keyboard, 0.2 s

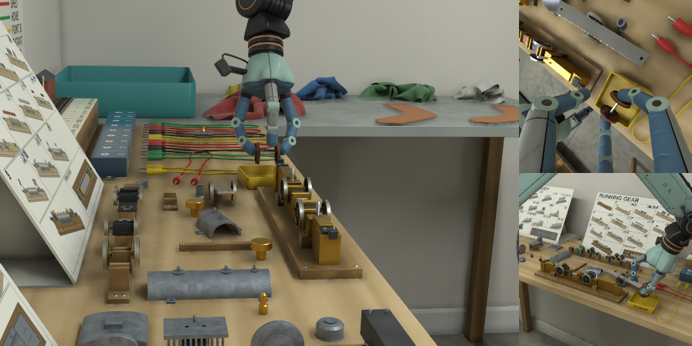R 22 234 1190, 5 90 -43, -11 44 89, 45, tips 0 -34 146, 26 14 147, -24 14 147. Base. Camera 304, 1 23 97, 100 -3 0

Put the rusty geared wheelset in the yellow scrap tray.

> a2 f14 j1 x15
